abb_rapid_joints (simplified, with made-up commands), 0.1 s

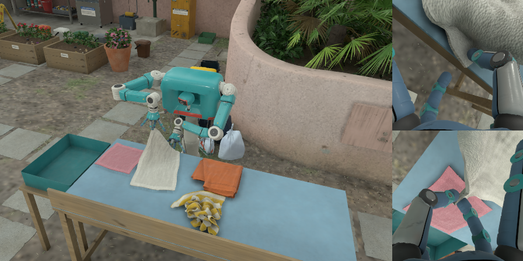R joints 76 49 -61 116 86 -97 82, 411 -158 1003, 7 0 -100, 100 -2 7, 1, tips 0 -7 122, 83 0 119, 0 8 122, -85 0 118. L joints 41 2 -88 99 -11 -101 -84, 342 -52 793, 76 -2 -65, 65 -1 76, 32, tips 0 25 125, 97 0 108, 0 -21 123, -96 0 108. Torso joints 460. Base. Camera 1985 535 2095, -82 -21 -54, -28 96 5
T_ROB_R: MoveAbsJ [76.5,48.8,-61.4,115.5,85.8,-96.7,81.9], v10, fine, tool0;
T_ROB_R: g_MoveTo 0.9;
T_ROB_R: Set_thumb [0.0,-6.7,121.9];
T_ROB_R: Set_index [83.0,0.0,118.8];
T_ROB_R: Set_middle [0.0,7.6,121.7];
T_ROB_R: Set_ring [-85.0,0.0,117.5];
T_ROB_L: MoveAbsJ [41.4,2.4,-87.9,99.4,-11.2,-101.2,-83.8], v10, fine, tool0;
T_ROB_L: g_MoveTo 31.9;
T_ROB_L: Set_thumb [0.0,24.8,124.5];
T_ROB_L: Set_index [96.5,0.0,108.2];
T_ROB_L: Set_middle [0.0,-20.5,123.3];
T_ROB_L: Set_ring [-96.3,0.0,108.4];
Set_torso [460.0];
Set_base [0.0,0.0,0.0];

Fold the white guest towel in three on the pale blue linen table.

T_ROB_R: g_MoveTo 0.3;
T_ROB_R: Set_thumb [0.0,4.4,114.9];
T_ROB_R: Set_index [84.5,0.0,117.2];
T_ROB_R: Set_middle [0.0,-8.8,111.5];
T_ROB_R: Set_ring [-85.0,0.0,117.7];
T_ROB_L: MoveAbsJ [41.1,2.1,-88.4,99.4,-11.6,-101.6,-83.5], v30, fine, tool0;
T_ROB_L: g_MoveTo 16.3;
T_ROB_L: Set_thumb [0.0,17.3,122.1];
T_ROB_L: Set_index [96.0,0.0,108.3];
T_ROB_L: Set_middle [0.0,-20.3,123.5];
T_ROB_L: Set_ring [-96.2,0.0,109.1];
Set_base [0.0,-0.1,0.0];
